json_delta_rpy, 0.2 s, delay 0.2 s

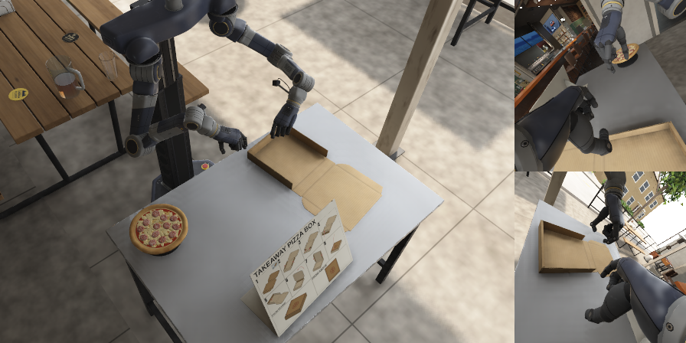R 443 -124 1077, 16 7 -98, 65 74 16, 48, tips 16 2 125, 15 87 122, 6 43 75, -10 40 66, -21 39 60. L 522 47 1077, -2 -21 -98, -19 96 -20, 29, tips 16 -17 107, 16 -77 107, 6 -44 74, -10 -40 66, -21 -39 60. Base. Camera 1205 -977 2389, -37 49 -79, 77 64 4

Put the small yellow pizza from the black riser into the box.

{"right": {"position": {"x": 6.4, "y": -29.6, "z": 18.2}, "rotation": {"roll": 2.5, "pitch": -0.5, "yaw": 6.9}, "grip": 0.41, "thumb": {"thumb_x": -0.8, "thumb_y": 2.6, "thumb_z": -3.3}, "index": {"index_x": -0.2, "index_y": -2.6, "index_z": -3.9}}, "left": {"position": {"x": 12.2, "y": -24.2, "z": 18.5}, "rotation": {"roll": -1.9, "pitch": -0.4, "yaw": -5.4}, "grip": 0.31}}
